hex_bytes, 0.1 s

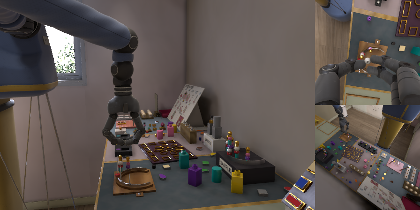R -119 268 834, 0 100 0, 96 0 28, 5, tips 0 -16 158, 15 15 160, -15 9 160. Camera 393, 0 15 99, 100 1 0

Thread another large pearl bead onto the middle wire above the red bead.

76577E7FF800800801FC0800800800800800800800800800
